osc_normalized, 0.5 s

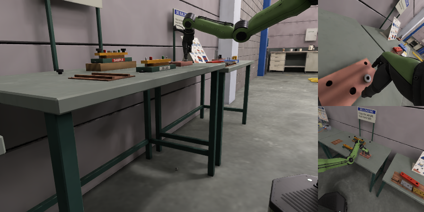R 462 -660 912, 0 0 -100, -32 -95 0, 54, tips 14 1 125, 14 96 126, 7 43 74, -10 40 66. Base. Camera 968 636 944, -24 -94 -24, -97 25 -2

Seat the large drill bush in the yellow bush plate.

[0.000, 0.000, 0.000, 0.000, 0.000, 0.000, -0.42, 0.006, 0.019, 0.000, 0.002, -0.021, -0.003, 0.000, 0.000, 0.000, 0.000, 0.000, 0.000, 0.000, 0.000, 0.000]
